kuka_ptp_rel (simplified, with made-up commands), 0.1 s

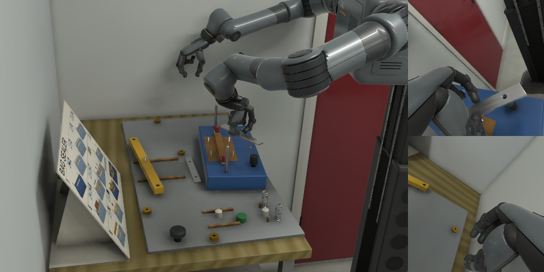R joints 6 76 -24 110 48 -48 39, 559 -401 209, 0 0 -100, 100 -1 0, 30, tips 16 24 123, 26 70 125, 6 69 125, -13 40 67. L joints 65 50 -80 109 109 -59 -70, 412 20 164, 0 0 -100, 63 77 0, 7, tips 17 -29 108, 25 -61 110, 6 -45 64, -14 -42 56. Torso joints 850. Base. Camera 591 1430 840, -4 -90 -44, -100 3 3

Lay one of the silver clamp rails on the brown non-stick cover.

R: GRIP(29.4)
L: PTP_REL {A1 0.48, A2 -4.70, A3 -0.08, A4 -4.56, A5 0.17, A6 -3.15, A7 -4.16}
L: GRIP(0.0)
